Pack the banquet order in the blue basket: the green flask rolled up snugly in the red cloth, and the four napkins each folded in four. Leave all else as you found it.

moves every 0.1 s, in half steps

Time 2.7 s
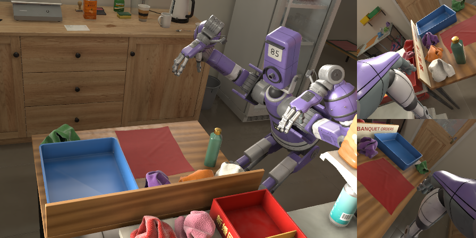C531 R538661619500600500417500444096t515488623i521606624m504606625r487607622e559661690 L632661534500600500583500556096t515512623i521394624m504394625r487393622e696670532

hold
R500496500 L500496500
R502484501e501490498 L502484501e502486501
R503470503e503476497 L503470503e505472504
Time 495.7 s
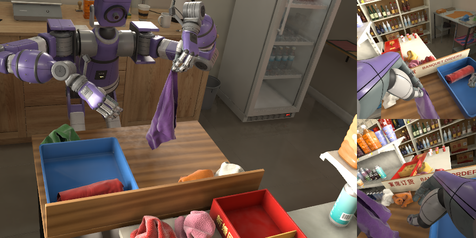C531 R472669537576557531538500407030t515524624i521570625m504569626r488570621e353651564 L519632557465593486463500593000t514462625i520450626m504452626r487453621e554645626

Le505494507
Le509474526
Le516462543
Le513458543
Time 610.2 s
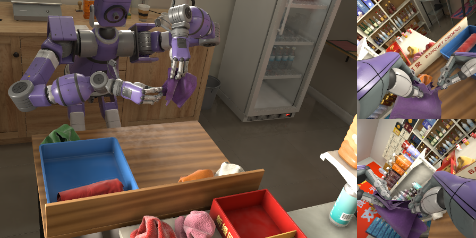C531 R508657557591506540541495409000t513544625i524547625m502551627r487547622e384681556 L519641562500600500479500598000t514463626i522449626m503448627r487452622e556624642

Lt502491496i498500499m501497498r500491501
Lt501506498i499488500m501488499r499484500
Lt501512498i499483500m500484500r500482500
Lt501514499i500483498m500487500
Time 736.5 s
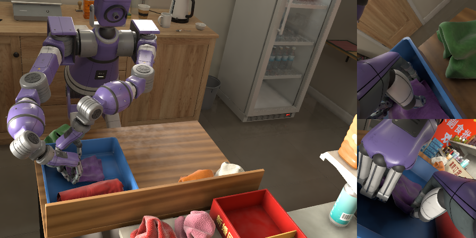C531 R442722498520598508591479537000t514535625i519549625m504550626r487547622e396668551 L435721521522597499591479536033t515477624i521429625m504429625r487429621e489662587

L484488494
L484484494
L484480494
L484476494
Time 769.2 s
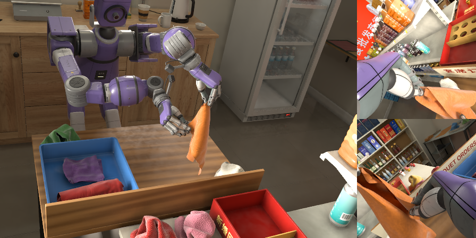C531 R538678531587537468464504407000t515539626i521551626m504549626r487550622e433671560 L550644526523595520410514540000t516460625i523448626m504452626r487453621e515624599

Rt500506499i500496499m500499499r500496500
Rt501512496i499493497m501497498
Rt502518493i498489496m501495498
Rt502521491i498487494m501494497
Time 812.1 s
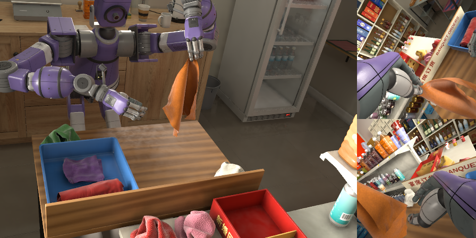C531 R493672548583538542545500411028t515525624i521568626m504568625r487568622e368664556 L534622566527596500500500600000t515457625i521446626m504453625r488453621e553625634

hold
hold
hold
hold
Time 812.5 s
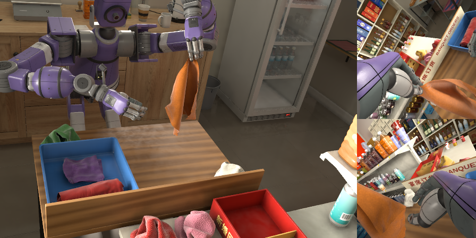C531 R493672548583538542545500411028t515525624i521568626m504568625r487568622e368664557 L534622566527596500500500600000t515457625i521446626m504453625r488453621e553625634

hold
hold
hold
hold
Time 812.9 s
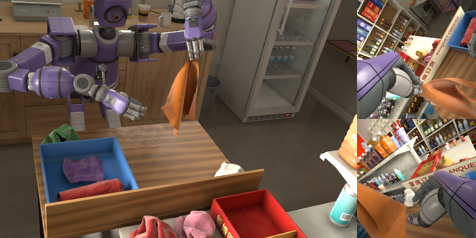C531 R493672548583538542545500411028t515525624i521568626m504568625r487568622e368664557 L534622566527596500500500600000t515457625i521446626m504453625r488453621e553625634

hold
hold
hold
hold
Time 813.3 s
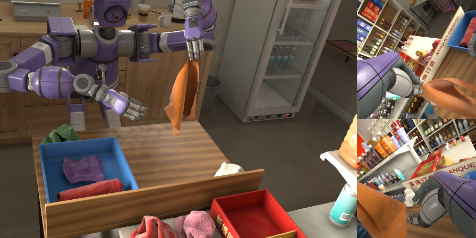C531 R493672548583538542545500411028t515525624i521568626m504568625r487568622e368664557 L534622566527596500500500600000t515457625i521446626m504453625r488453621e553625634

hold
hold
hold
hold
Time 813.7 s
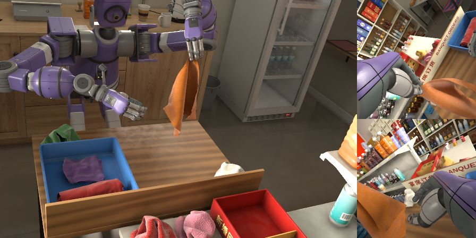C531 R493672548583538542545500411028t515525624i521568626m504568625r487568622e368664557 L534622566527596500500500600000t515457625i521446626m504453625r488453621e553625634

hold
hold
hold
hold
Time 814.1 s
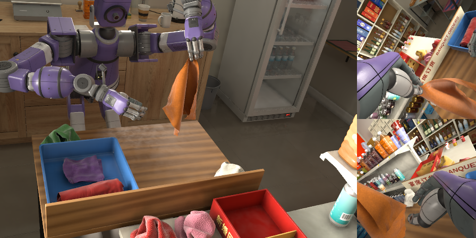C531 R493672548583538542545500411028t515525624i521568626m504568625r487568622e368664557 L534622566527596500500500600000t515457625i521446626m504453625r488453621e553625634

hold
hold
hold
hold
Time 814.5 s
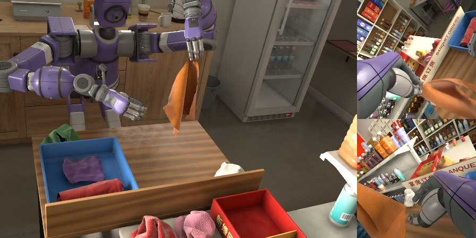C531 R493672548583538542545500411028t515525624i521568626m504568625r487568622e368664557 L534622566527596500500500600000t515457625i521446626m504453625r488453621e553625634

hold
hold
hold
R504504493500504500500 L505502488498492496500
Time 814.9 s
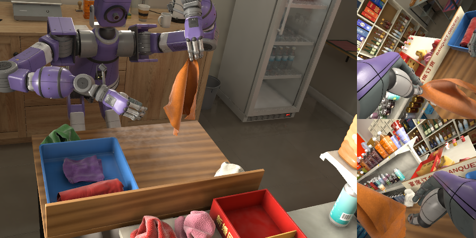C531 R493672548583538542545500411028t515525624i521568626m504568625r487568622e368664557 L534622566527596500500500600000t515457625i521446626m504453625r488453621e553625634

R507506485500508500500 L508504478497482495500
R510508479500512500500 L509506471495476493500
R510508479500512500500 L509506471494476495500
R511506481500512500500 L511506472494478495500
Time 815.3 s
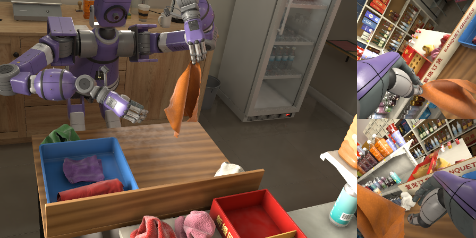C531 R495673544585538536539500408028t515525624i521568626m504568625r487568622e370667556 L536623561531595502485503599000t515457625i521446626m504453625r488453621e551624631

R510508479500512500500 L511506472495478493500
R510506479500514500500 L511508472495476493500
R510508479500512500500 L508506472495476493500
R510506479499512502500 L511506472495476493500
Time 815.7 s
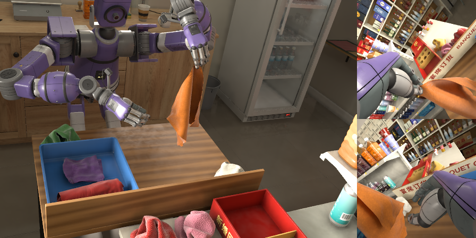C531 R497674540588538529531500405028t515525624i521568626m504568625r487568622e374670556 L538624555534594504469507595000t515457625i521446626m504454625r488453621e548624627

R510508482499512502500e517506496 L511506472495478493500
R510506482500512500500 L511506472495478493500
R510506479500512500500 L509506474495476493500e482490481
R510508479502512501500 L508506472495476493500
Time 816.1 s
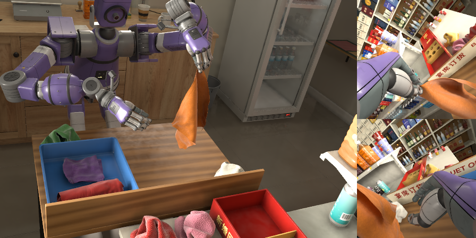C531 R500676536590539521523500403028t515525624i521568626m504568625r487568622e377672555 L541626549538592507454512588000t515457625i521446626m504453625r488453621e545622622

R510506482499512502500 L511506472494478495500
R511508481499512502500 L509508471494478495500
R511506481500512500500 L511506472495476493500
R510506482500512500500 L511506472495476493500
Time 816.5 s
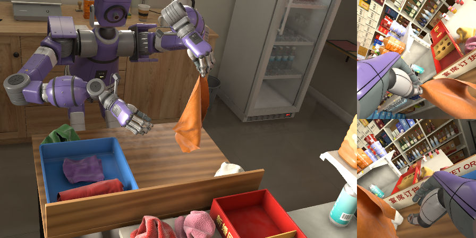C531 R502677531591539513515500401028t515525624i521568626m504568625r487568622e381674555 L543627544540591511441517579000t515457625i521446626m504453625r488453621e540621617

R510508482500512500500 L509506471495478493500
R511508481500512500500 L511508472495478493500
R511508481502512501500 L511506472495476493500
R510506479500512503500 L511506472495476493500
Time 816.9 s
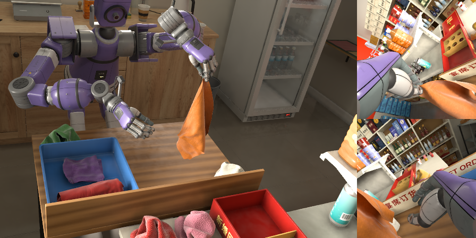C531 R504679527592540506506500400028t515525624i521568626m504568625r487568622e385677554 L545628538542590515429522567000t515457625i521446626m504454625r488453621e533621611

R510506479499512502500 L509506471495478493500
R511506481500512500500 L511506472495478493500
R510506482500512500500 L509506474494478495500
R506504490 L506504484497486497500
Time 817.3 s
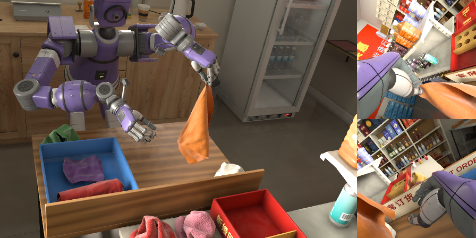C531 R506680523591540499499500400028t515525624i521568626m504568625r487568622e390678554 L547629533542589518421526556000t516457625i521446626m504454625r488453621e525621605

L501502493
hold
hold
hold
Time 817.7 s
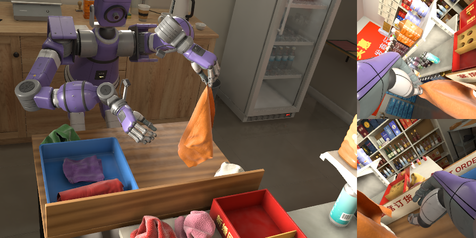C531 R507680522591541497497500400028t515525624i521568626m504568625r487568622e391679554 L548630532542589519419527552000t516457625i521446626m504454625r488453621e523622603

hold
hold
hold
hold
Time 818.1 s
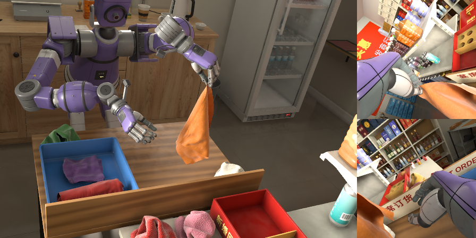C531 R507680522591541497497500400028t515525624i521568626m504568625r487568622e391679554 L548630532542589519419527552000t516457625i521446626m504454625r488453621e523622603

hold
hold
hold
hold
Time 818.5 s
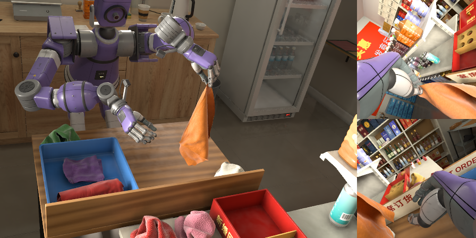C531 R507681522591541497497500400028t515525624i521568626m504568625r487568622e391679554 L548630532542589519419527552000t516457625i521446626m504454625r488453621e523622603

hold
hold
hold
hold
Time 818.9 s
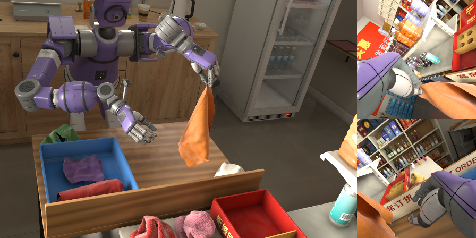C531 R507680522591541497497500400028t515525624i521568626m504568625r487568622e391679554 L548630532542589519419527552000t516457625i521446626m504454625r488453621e523622604

hold
hold
hold
hold
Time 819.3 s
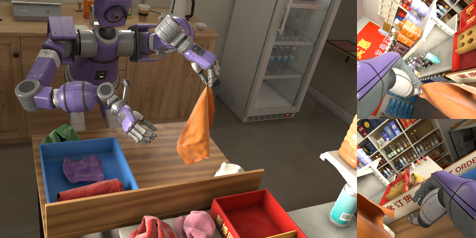C531 R507680522591541497497500400028t515525624i521568626m504568625r487568622e391679554 L548630532542589519419527552000t516457625i521446626m504454625r488453621e523622604

hold
hold
hold
hold
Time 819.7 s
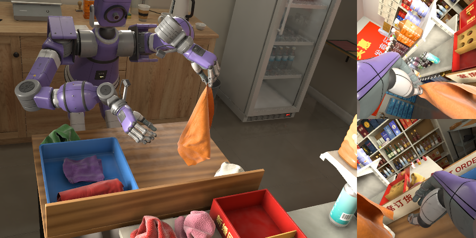C531 R507680522591541497497500400028t515525624i521568626m504568625r487568622e391679554 L548630532542589519419527552000t516457625i521446626m504454625r488453621e523622604

hold
hold
hold
hold
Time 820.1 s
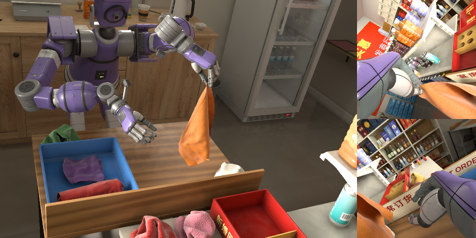C531 R507680522591541497497500400028t515525624i521568626m504568625r487568622e391679554 L548630532542589519419527552000t516457625i521446626m504454625r488453621e523622604

hold
hold
hold
hold
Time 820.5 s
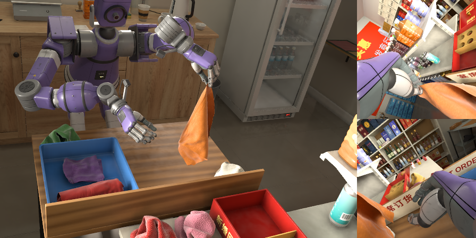C531 R507680522591541497497500400028t515525624i521568626m504568625r487568622e391679554 L548630532542589519419527552000t516457625i521446626m504454625r488453621e523622604

hold
hold
R520504507500512497500t500499500i500501500m500501500r500502500e528508501
R539508516498522493500
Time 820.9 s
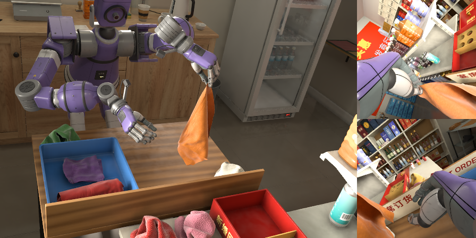C531 R507681522591540495494500400028t515525624i521568626m504569625r487569622e392679554 L547629532542589519419527552000t516457625i521446626m504454625r488453621e523621603

R551510520497526492500
R548506518497526492500
R545506515498528490500
R544506514498528490500e578520520
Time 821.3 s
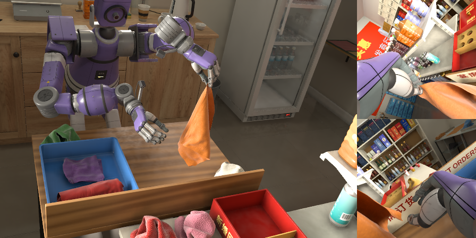C531 R518682526591534477475499403029t515525624i521569626m504569625r487570622e408686558 L548630532542589519419527552000t516457625i521446626m504454625r488453621e523621603

R538510512499528492500e572514520
R535506509498526493500e565510522
R532508506498520493500e557510523
R527506502497514495500e544506520
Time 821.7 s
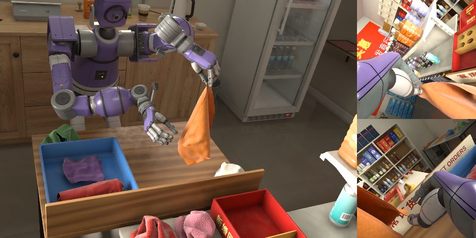C531 R525683527587529461459500409029t515525624i521569626m504569625r487570622e422688562 L548629532542589519419527552000t516457625i521446626m504454625r488453621e523622603

R524508497e529500512
R524506497 L500500500
R524506494
R522506493
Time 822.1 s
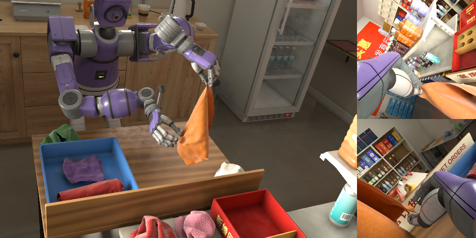C531 R530685526586527458456499410029t515525624i521569626m504569625r487570622e427688564 L548630532542589519419527552000t516457625i521446626m504454625r488453621e523622604

R522506490
R519506487
R516508485
R513506485
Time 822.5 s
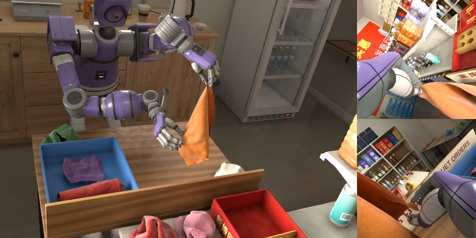C531 R534686524586527458456499410029t515525624i521569626m504569625r487570622e431688566 L548630532542589519419527552000t516457625i521446626m504454625r488453621e523622604

R506504490
hold
hold
R500500500
Rt500503500i500496500m500497500r500496500
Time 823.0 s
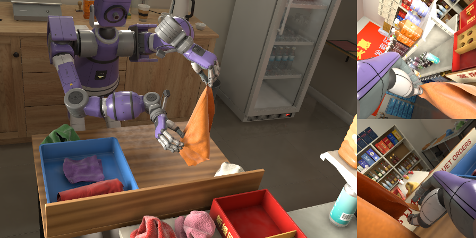C531 R535687522586527458456499410029t515525624i521569626m504569625r487570622e431687566 L548630532542589519419527552000t516457625i521446626m504454625r488453621e523622604

R504502498t500505500i500494500m500495500r500494500
R505502497t500505500i500494500m500495500r500494500
R505500497t500504500i500494500m500495500r500494500
R503500500t500504500i500494500m500495500r500494500
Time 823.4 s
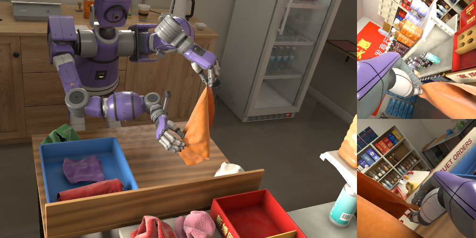C531 R536687522586527458456499410016t515530624i521561626m504563625r487562622e432687566 L548630532542589519419527552000t516457625i521446626m504454625r488453621e523622604

Rt500504500i500494500m500495500r500494500
Rt500504500i500494500m500495500r500494499
Rt500504500i500493500m500495500r500494499
Rt500504500i500493500m500494500r500494500
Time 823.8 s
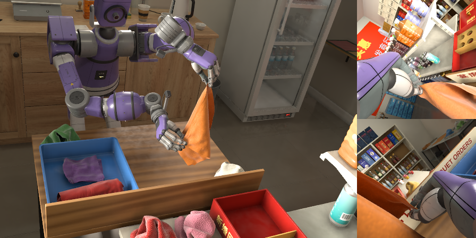C531 R536687522586527458456499410005t515535624i521554626m504556626r487554621e432687566 L548630532542589519419527552000t516457625i521446626m504454625r488453621e523622604

Rt500505500i500493499m500494500r500495500
Rt500505500i500494498m500494500r500495500
Rt500505500m500494500r500495500
Rt500507500m500495500
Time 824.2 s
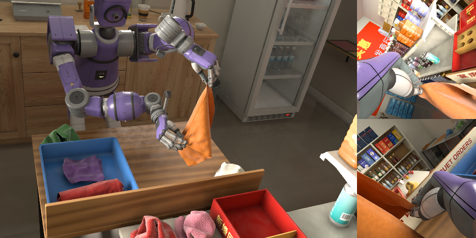C531 R536687522586527458456499410000t514538625i521550626m504549626r487548622e432687566 L548630532542589519419527552000t516457625i521446626m504454625r488453621e523622604

Rt500508499m500496499
Rt501508498
Rt502514495i499492497m501495497
Rt503520492i499488495m501493496
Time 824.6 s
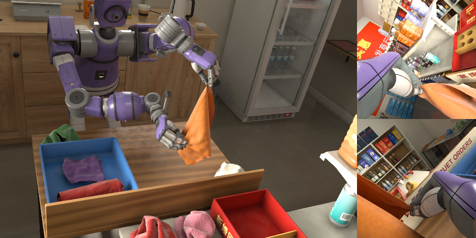C531 R536687522586527458456499410000t514539625i521550626m504548626r487547622e432687566 L548630532542589519419527552000t516457625i521446626m504454625r488453621e523622604

Rt503522491
hold
hold
hold
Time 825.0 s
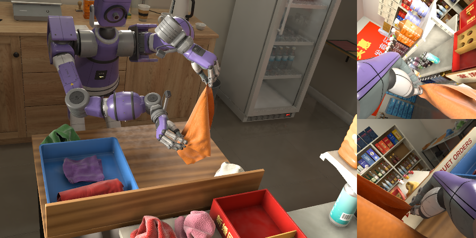C531 R536687522586527458456499410000t514542625i523550625m504548626r487547622e432687566 L548630532542589519419527552000t516457625i521446626m504454625r488453621e523622604

hold
hold
hold
hold
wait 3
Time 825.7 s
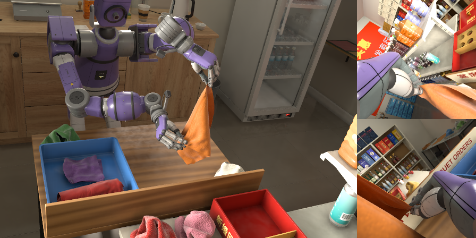C531 R536687522586527458456499410000t514542624i523550625m504548626r487547622e432687566 L548630532542589519419527552000t516457625i521446626m504454625r488453621e523622604

R490498505500492506500 L502504510499508502500
R481494510499484513500e463490476 L503508521499516504500
R475492513498480517500e454484471 L505510528499520507500
R475492513498478517500 L502508528501520508500
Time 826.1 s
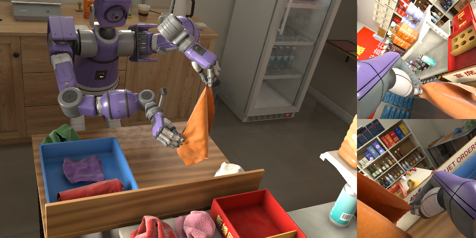C531 R532686524588535467466495406000t514542624i523550625m504548626r487547622e427686563 L548631536541590514425525561000t515457625i521446626m504454625r488453621e531623608

R474490515498478517500 L502508528501520508500
R474488515500478518500 L504508530501520508500e545506539
R474486517501478517500 L504508532501520508500
R474482517500478516500t503518493 L504506532499520507500
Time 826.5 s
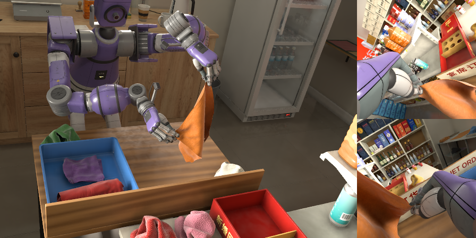C531 R527684528587545480482492402000t514543624i523550626m504548626r487547622e417682558 L549633542538592508433521571000t515457625i521446626m504454625r488453621e541625616

R473484519498480517500 L502506531499520507500
R471482518498480517500 L502506531501520508500
R473484519498480517500e463464481 L502506531501518508500
R472480520499480520500 L502506534501516508500
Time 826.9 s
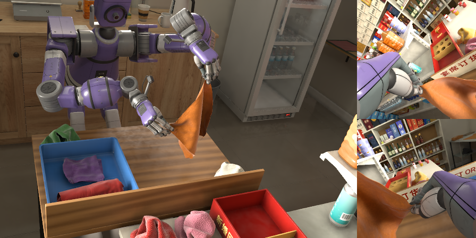C531 R521681532584554490495490401000t514544624i523551626m504548626r487547622e410676554 L549634547535594503441519579000t515457625i521446626m504453625r488453621e549628624

R470478522497484521500 L502504534502514510500
R470472522496486523500 L503502537502514510500
R471470525496486523500 L503502537502514510500
R469468526496484523500 L501504538502512510500
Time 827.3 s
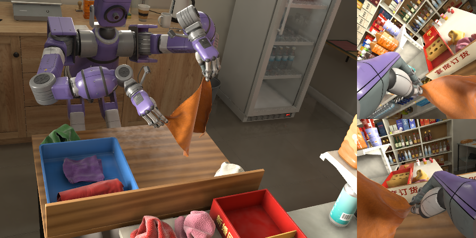C531 R514676538573568498509487401000t514544624i523551626m504548626r487547622e405668551 L549635555528596501450514585000t515457625i521447626m504453625r488453621e554631631

R469468526496484523500 L501504538502512510500
R469468526496486523500e484450494 L500504537501512511500e518508540
R471468530496488523500e491448495 L500508540501512511500
R471470530495490524500e497450497 L500510540501510511500
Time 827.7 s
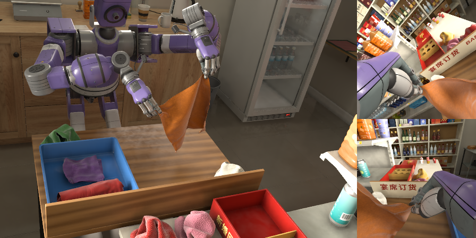C531 R507670544561579502521486403000t514545624i523551626m504548626r487547622e402658550 L549636563521598499456510589000t515457625i521447626m504453625r488453621e558633639

R472472532496490526500e498454499 L497514540501506511500
R472472532496492526500t503515494 L496518539501506511500
R473474535496494526500 L496524539501506511500
R474474536496494526500 L496526539501506511500
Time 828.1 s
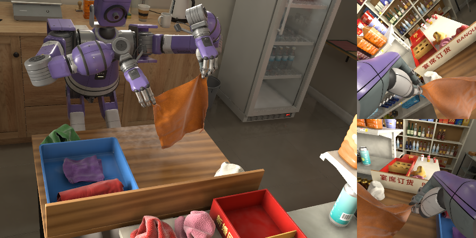C531 R501665550546589502528488405000t514545623i523552626m504547626r487547622e402649550 L548640571513599499459507591000t515457625i521447626m504453625r488453621e561637647

R474474536498494527500 L494526540501504511500
R474476536498494527500 L493528539501504511500
R475480534498494527500 L493530539501504511500
R474482536499496528500 L493532539501502511500
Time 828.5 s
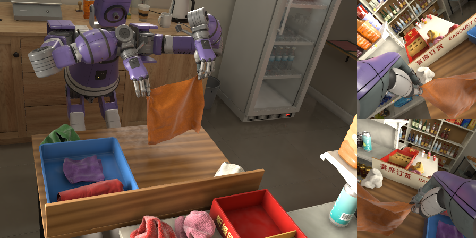C531 R495660557528596502534492406000t515546623i523552626m504547626r487547622e406641551 L546647580506600498462504592000t515457625i521447626m504453625r488453621e564641656

R477482536500496527500e519456511 L491534537501502511500
R477482536499496526500e515444516 L491536537499502513500
R476484537498496527500e511434520 L492540540499502513500
R479486537499498526500e510436522 L493538536499500510500
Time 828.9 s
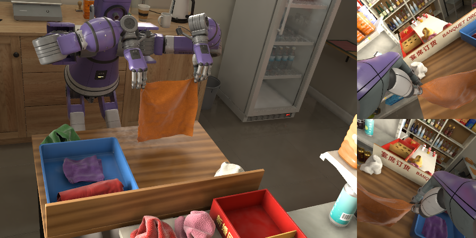C531 R489657565510599501537498407000t515546623i523552626m504547626r487547622e409630554 L544654588497600498462501593000t515457625i521447626m504453625r488453621e565645667

R486492522501500517500e508462515 L493526523499500507500
Re502484507 L498510509
hold
hold
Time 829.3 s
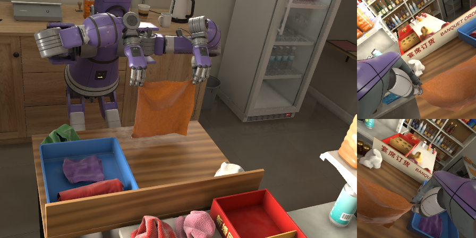C531 R488657567505600502537500407000t515546623i523552626m504547626r487547622e410625556 L543657589495600498462500593000t515457625i521447626m504453625r488453621e565647672

hold
hold
hold
R500500500
